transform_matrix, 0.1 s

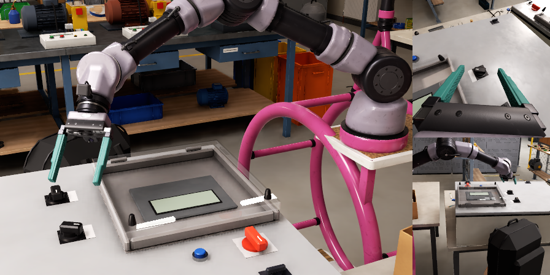R 323 -927 1106, 63 -42 -65, -56 -83 0, 80. Camera 1305 -1081 1583, -85 38 -38, 41 91 0
matrix: 0.535 -0.557 0.635 0.323 -0.361 -0.830 -0.425 -0.927 0.764 -0.002 -0.646 1.106; gripper: 0.080

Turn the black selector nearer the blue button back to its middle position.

matrix: 0.542 -0.558 0.628 0.336 -0.363 -0.830 -0.424 -0.935 0.757 0.002 -0.653 1.078; gripper: 0.064
